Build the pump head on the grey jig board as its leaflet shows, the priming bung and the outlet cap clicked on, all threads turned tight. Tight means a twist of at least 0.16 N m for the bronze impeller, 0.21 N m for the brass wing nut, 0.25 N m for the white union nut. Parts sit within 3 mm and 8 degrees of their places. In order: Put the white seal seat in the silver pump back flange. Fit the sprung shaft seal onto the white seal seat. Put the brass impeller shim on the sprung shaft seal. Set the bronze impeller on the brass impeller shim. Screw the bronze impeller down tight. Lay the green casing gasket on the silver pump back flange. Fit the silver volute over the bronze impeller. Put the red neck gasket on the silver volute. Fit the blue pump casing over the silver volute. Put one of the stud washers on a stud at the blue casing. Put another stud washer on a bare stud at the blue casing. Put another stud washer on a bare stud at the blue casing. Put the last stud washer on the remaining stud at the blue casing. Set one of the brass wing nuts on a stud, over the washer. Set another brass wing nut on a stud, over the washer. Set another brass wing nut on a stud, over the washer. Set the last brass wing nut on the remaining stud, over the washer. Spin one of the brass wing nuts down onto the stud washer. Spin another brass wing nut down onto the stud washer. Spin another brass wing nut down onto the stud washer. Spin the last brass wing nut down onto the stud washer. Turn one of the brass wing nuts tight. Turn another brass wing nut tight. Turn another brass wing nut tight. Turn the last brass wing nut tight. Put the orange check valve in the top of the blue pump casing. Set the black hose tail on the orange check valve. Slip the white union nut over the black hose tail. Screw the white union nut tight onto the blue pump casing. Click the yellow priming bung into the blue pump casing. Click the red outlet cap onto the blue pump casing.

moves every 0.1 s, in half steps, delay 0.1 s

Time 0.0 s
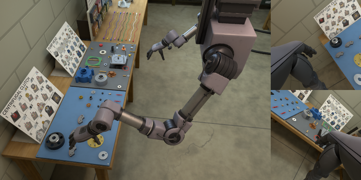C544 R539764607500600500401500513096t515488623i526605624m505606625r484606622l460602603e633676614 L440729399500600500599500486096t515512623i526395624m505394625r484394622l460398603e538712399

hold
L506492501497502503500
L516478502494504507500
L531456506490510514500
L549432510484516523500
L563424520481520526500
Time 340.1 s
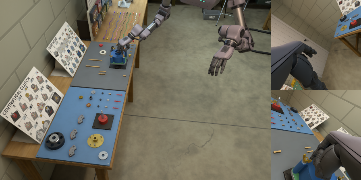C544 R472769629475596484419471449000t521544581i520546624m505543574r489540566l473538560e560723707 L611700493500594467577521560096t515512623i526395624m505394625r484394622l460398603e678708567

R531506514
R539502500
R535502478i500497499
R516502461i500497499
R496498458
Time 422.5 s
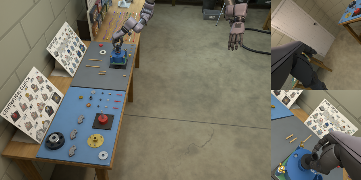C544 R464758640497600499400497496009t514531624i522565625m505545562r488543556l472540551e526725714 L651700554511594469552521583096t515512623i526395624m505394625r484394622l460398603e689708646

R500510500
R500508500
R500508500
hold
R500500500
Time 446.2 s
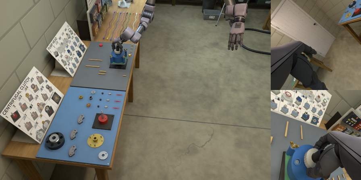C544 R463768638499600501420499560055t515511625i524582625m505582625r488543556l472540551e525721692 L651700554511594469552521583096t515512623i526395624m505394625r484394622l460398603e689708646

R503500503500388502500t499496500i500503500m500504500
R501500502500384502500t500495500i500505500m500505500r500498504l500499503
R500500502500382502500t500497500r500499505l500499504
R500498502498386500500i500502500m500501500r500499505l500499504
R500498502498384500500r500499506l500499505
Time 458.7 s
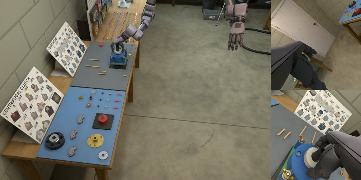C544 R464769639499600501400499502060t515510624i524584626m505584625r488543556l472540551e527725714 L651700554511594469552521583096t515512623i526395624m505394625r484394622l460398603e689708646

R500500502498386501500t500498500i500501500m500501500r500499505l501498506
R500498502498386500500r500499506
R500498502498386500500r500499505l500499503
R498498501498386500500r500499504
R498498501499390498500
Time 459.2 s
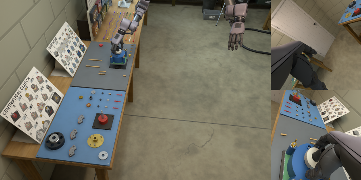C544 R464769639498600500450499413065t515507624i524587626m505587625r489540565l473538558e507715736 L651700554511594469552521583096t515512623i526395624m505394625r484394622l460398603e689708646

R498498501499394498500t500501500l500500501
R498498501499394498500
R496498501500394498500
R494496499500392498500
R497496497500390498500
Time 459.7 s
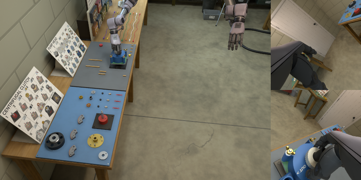C544 R464769640498600499537500407064t515507624i524587626m505587625r489540566l473537560e490705732 L651700554511594469552521583096t515512623i526395624m505394625r484394622l460398603e689708646

R499496498500388498500
R499496498500388498500
R499496498502384499500
R500496498505414497500
R503496497505460497500
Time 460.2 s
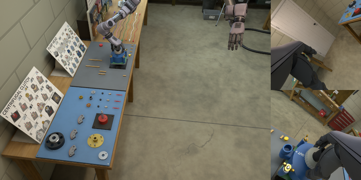C544 R463769640500600497599500486064t515507624i524586626m505587625r489540566l473538560e490706700 L651700554511594469552521583096t515512623i526395624m505394625r484394622l460398603e689708646

hold
hold
hold
Rt500504500i500497500m500496500
Rt500505500i500496500m500495500
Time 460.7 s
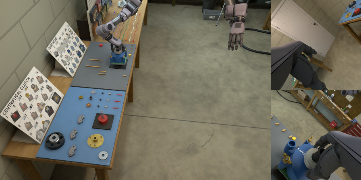C544 R463768639501600499600499503064t515507624i524586626m505587625r489540566l473538560e491705692 L651700554511594469552521583096t515512623i526395624m505394625r484394622l460398603e689708646

Rt500505500i500496500m500495500
Rt500504500i500496500m500495500
Rt500499500i500495500m500499500
Rt500501500i500500499
Rt500511499i500496500m500495499r500500499l500500499
Rt501522497i499492499m500490498r500500497l500500497
Rt502527495i499487499m500487497
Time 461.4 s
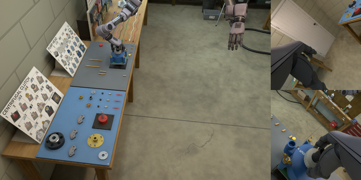C544 R463768639501600499600499503054t515513624i524581625m505582625r489540565l473538559e491705692 L651700554511594469552521583096t515512623i526395624m505394625r484394622l460398603e689708646

Rm500487497r500500497l500500497
R500500500500526500500t502527495i499486498m500485496r500500497l500500498
R500500502500566502500l500500498
R501500502500594502500t502526495m500485497r500500497l500500498
R501500502498602500500
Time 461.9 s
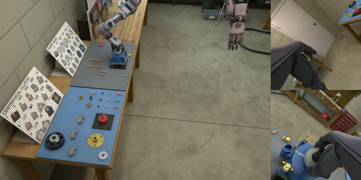C544 R463769640500600499596500471052t515514624i524581625m505581625r489540561l473538555e490706700 L651700554511594469552521582096t515512623i526395624m505394625r484394622l460398603e689708646

R500500500499602498500t503524496i499488499m500486497r500501497l500501498
R500500500498602500500t503523496m500487497l500501498
R500502500498602501500t502522496i499489499r500501498
R501502502498600500500m500488498r500501499l500501499
R502500500498604500500t501521497r500501499l500501499
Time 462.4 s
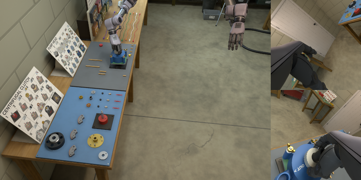C544 R464769639500600500532500405052t515514624i524581625m505581625r488541557l473539552e489705731 L651700554511594469552521583096t515512623i526395624m505394625r484394622l460398603e689708646

R500500500498604501500r500501499l500501499
R500500500498602501500m500487497r500501499l500501499
R500502500500602502500t502521496
R500502500501604502500
R500500500501602502500t502522496
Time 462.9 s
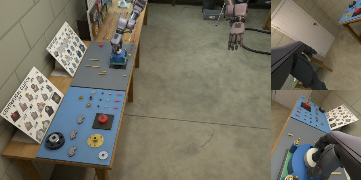C544 R464769639500600499440499420052t515514624i524581625m505581625r488543556l472540551e509717735 L651700554511594469552521582096t515512623i526395624m505394625r484394622l460398603e689708646

R500500500501602502500
R500500500502602500500t502523496i499488499
R500500500502590500500
R500500502501568502500
R500500502502554500500
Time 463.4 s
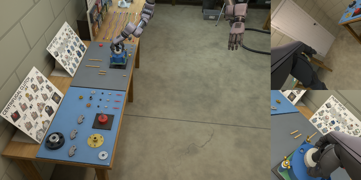C544 R464769639499600499400499495052t515514624i524581626m505581625r488543556l472540551e526725715 L651700554511594469552521582096t515512623i526395624m505394625r484394622l460398603e689708646

R500500502502552500500
R500500502502552500500
R500500502502552500500
R500500502500550498500
R500500502500550498500
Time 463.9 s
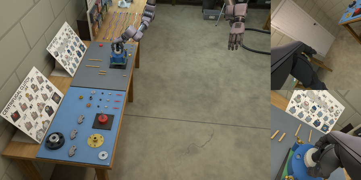C544 R464769639499600500410499544052t516514624i524581626m505581625r488543556l472540551e527724701 L651700554511594469552521583096t515512623i526395624m505394625r484394622l460398603e689708646

R500500502502548500500
R500500500502546500500
R500500502500534498500
hold
R501500502500504500500
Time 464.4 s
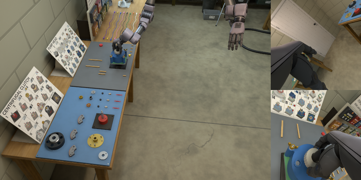C544 R463769639500600501433499574052t515513624i524580626m505581625r488543556l472540551e524720690 L651700554511594469552521582096t515512623i526395624m505394625r484394622l460398603e689708646

hold
Rt501521497i499490499m500489498
R500500500500496500500t500510499i500495499m500495499
Rt500500499i500500501m500499500
R502500500500488498500t500499500i500501500m500501500
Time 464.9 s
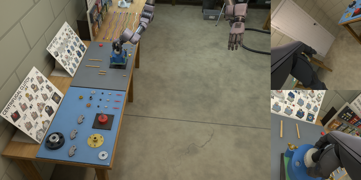C544 R463769639499600501433499574054t515512624i524581626m505581625r488543556l472540551e524720689 L651700554511594469552521583096t515512623i526395624m505394625r484394622l460398603e689708646

R502500500500476500500
R502500500500448500500i500501500m500501500
R502500500500418500500t500499500i500501500m500502500
R501500502500400500500t500495500i500505500m500505500r500500501l500500501
R500500502500394502500m500505500r500499505l500499504
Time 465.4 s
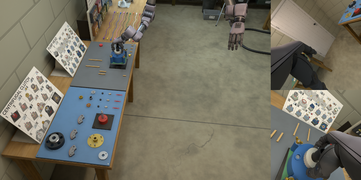C544 R464769639499600501406499535058t516511624i524584626m505584625r488543556l472540551e527723699 L651700554511594469552521583096t515512623i526395624m505394625r484394622l460398603e689708646

R500500502498390501500t500497500i500503500m500502500l500499504
R500500500498394500500i500500499r500499505l500499505
R500498500498392500500r500499505l500499504
R500498502498392500500i500499500r500499505l500499504
R500498502498394500500t500501500r500499503
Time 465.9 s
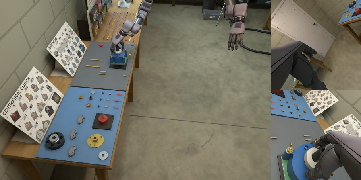C544 R464769639499600501421499439065t515507624i524587625m505587625r489541563l473538557e521723726 L651700554511594469552521583096t515512623i526395624m505394625r484394622l460398603e689708646

R500498502498392500500r500499502
R498498501498392500500
R498498501499398498500
R496498501499398498500
R496498499500396498500
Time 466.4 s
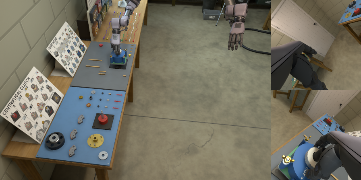C544 R464769640498600499508500400064t516507624i524586626m505587625r489540566l473538559e497709737 L651700554511594469552521583096t515512623i526395624m505394625r484394622l460398603e689708646

R499496498499418498500
R501494496497460495500
hold
R500500502500498498500
hold
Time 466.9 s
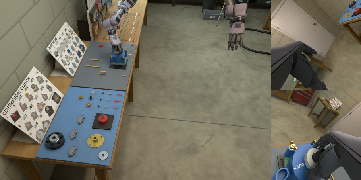C544 R464769640500600498553498415064t516507624i524586626m505587625r489540566l473538559e488705728 L651700554511594469552521583096t515512623i526395624m505394625r484394622l460398603e689708646

hold
Rt499503500i500497500m500496500
Rt499505500i500496500m500495500
Ri500496500m500495500
Rt500504500i500495500m500499500
Rt500504500i500495500
Rt501500500i500499500m500499500
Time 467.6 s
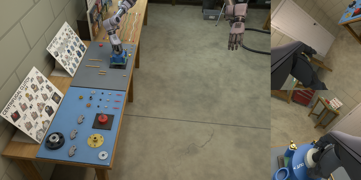C544 R464769640500600498553498415055t515512624i524581626m505583626r489540566l473538559e488705728 L651700554511594469552521583096t515512623i526395624m505394625r484394622l460398603e689708646

Rt501510499i500496499m500494498r500500498l500500499
Rt501520497i499491499m500489498r500500497l500500497
Rt502526495i499487498m500486497r500500497
R498498500r500500497l500500498
R498498500500512500500t502526495i499485498m500485497r500500497l500500498
R498500500500532500500r500500497l500500498
R500500500500546500500i499486498r500500497l500500498
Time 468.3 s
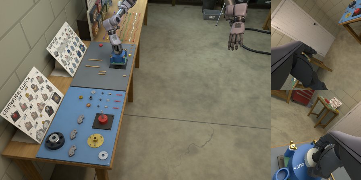C544 R464769640500600498550498414051t515514624i524580625m505582625r489540562l473538556e488705729 L651700554511594469552521583096t515512623i526395624m505394625r484394622l460398603e689708646

R500500500500550500500t502525495m500486497r500501497l500501498
R500500500500552500500t502524496i499487499l500501498
R500500500500552500500t502523496i499488499m500487498r500501498l500501498
R498500500500550500500t502522496r500501498l500501498
R498500501500550500500r500501499
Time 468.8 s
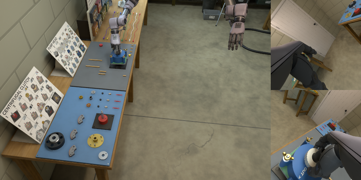C544 R464769639500600498507498400052t515514624i523580625m505582625r488541557l473539552e494708737 L651700554511594469552521583096t515512623i526395624m505394625r484394622l460398603e689708646

R500500502500550502500t501521497i499489499m500488498r500502499l500501499
R500500500500550502500t501520497
R500500500502552500500
R498500501502550500500t501519497
R500500502500550500500
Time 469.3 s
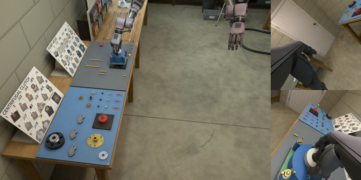C544 R464769639499600499460498408052t515514624i524580626m505582626r488543556l472540551e506715737 L651700554511594469552521583096t515512623i526395624m505394625r484394622l460398603e689708646

R500500502500550500500
R500500502502550500500
R500500502502552500500
R500500502502550500500
R500500502502550500500t500520496m500488497
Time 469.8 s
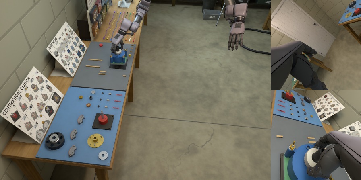C544 R464769639499600499422498437052t515514624i524580626m505582626r488543556l472540551e518722729 L651700554511594469552521582096t515512623i526395624m505394625r484394622l460398603e689708646

R500500502500550500500
R500500502500550500500
R500500502502550499500
R500500502502552499500
R499500504502552499500
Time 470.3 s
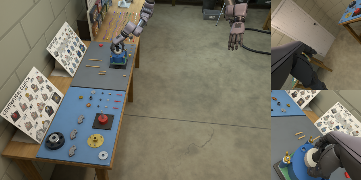C544 R464769638499600499401499485052t514514624i524580626m505582625r488543556l472540551e527725715 L651700554511594469552521583096t515512623i526395624m505394625r484394622l460398603e689708646

R499500504502550499500
R499500504502550499500t504520497
R499500504502554499500
R500500506502546499500t508520497
R500500500500482500500
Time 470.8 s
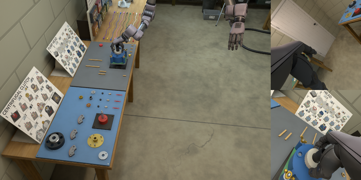C544 R464769639499600500404499527052t510514624i523580626m505581625r488543556l472540551e528724704 L651700554511594469552521582096t515512623i526395624m505394625r484394622l460398603e689708646

hold
R501498496498486500500t508521497m500491498
Rt503521497i499488498m500492499
hold
R500500498500500500500t503523496i499487498
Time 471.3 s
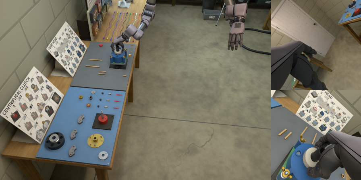C544 R464769640499600500402499520052t515513624i524581626m505579625r488543556l472540551e528725707 L651701554511594469552521583096t515512623i526395624m505394625r484394622l460398603e689708646

Rm500491498
hold
hold
R500500500500500500500
hold
hold
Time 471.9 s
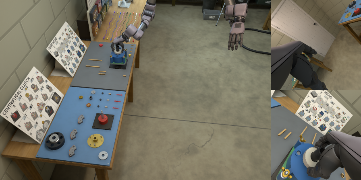C544 R464769640498600500402498521051t515514624i524581625m505580625r488543556l472540551e528725707 L651700554511594469552521583096t515512623i526395624m505394625r484394622l460398603e689708646

hold
Rt502517498i499490499m500493499
Rt501506500i500497500m500498500
Rt500499500i500501500m500501500
hold
Ri500501500m500501500
Rt500499500m500501500
Rt500497500i500503500m500503500
Rt500493500i501506500m500506500r500499503l500499502
Rt500495500i500505500r500498506l501498505
Ri500502500r500497507l501497506
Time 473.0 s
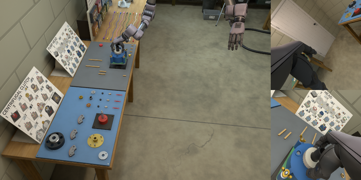C544 R464769640498600500402498520062t515508624i524586626m505584625r488543556l472540551e528725707 L651700554511594469552521583096t515512623i526395624m505394625r484394622l460398603e689708646

R500500498i500499500r500498506l500499505
R499500496r500499504l500500504
R498496491498498500500t500501500
R500486494
R500474498r500500501
